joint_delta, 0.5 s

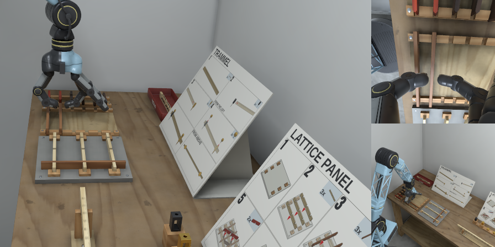R joints 13 24 7 131 -7 26 16, 532 -63 34, 0 0 -100, 96 -29 0, 16, tips 0 -21 158, 30 124 157, 0 18 160, -30 124 157. Torso joints 491. Camera 115 -1386 569, 51 78 -38, 86 -50 11

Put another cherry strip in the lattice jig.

R505533503483506512492501t500500500i500500500m500500500r500500500
